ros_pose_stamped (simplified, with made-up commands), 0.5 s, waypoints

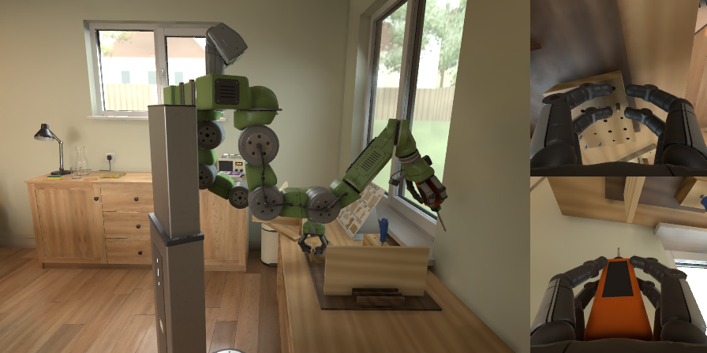R 589 -420 1102, 53 -19 -83, 34 94 1, 29, tips 19 -22 145, 18 23 144, -18 26 146, -18 -25 146. L 462 -10 776, 2 2 -100, -72 70 0, 15, tips 18 15 130, 18 -16 131, -18 -16 131, -18 16 130. Base. Camera -334 -966 1362, 49 85 -20, 87 -50 1
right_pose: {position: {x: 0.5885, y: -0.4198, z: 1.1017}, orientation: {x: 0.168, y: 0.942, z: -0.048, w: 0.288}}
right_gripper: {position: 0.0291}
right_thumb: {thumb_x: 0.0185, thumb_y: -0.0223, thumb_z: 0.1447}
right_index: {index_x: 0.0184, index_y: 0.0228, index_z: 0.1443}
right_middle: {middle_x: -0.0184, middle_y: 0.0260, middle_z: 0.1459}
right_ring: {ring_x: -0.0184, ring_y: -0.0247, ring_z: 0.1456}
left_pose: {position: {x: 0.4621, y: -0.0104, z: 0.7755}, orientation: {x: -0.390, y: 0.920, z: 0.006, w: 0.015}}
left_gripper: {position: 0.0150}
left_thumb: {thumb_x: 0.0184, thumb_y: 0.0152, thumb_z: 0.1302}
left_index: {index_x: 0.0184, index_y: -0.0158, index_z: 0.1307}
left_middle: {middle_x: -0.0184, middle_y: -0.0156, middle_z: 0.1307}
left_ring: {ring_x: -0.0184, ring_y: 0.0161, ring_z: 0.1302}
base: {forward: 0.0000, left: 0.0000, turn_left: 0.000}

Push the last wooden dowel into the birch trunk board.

right_pose: {position: {x: 0.5881, y: -0.4195, z: 1.1028}, orientation: {x: 0.168, y: 0.942, z: -0.048, w: 0.288}}
right_gripper: {position: 0.0142}
right_thumb: {thumb_x: 0.0176, thumb_y: 0.0121, thumb_z: 0.1273}
right_index: {index_x: 0.0204, index_y: -0.0262, index_z: 0.1083}
right_middle: {middle_x: -0.0164, middle_y: -0.0240, middle_z: 0.1178}
right_ring: {ring_x: -0.0164, ring_y: 0.0253, ring_z: 0.1146}
left_pose: {position: {x: 0.4622, y: -0.0104, z: 0.7759}, orientation: {x: -0.391, y: 0.920, z: 0.006, w: 0.016}}
left_gripper: {position: 0.0003}
left_thumb: {thumb_x: 0.0184, thumb_y: 0.0080, thumb_z: 0.1307}
left_index: {index_x: 0.0184, index_y: -0.0070, index_z: 0.1308}
left_middle: {middle_x: -0.0184, middle_y: -0.0068, middle_z: 0.1308}
left_ring: {ring_x: -0.0184, ring_y: 0.0075, ring_z: 0.1308}
base: {forward: 0.0001, left: 0.0000, turn_left: 0.000}
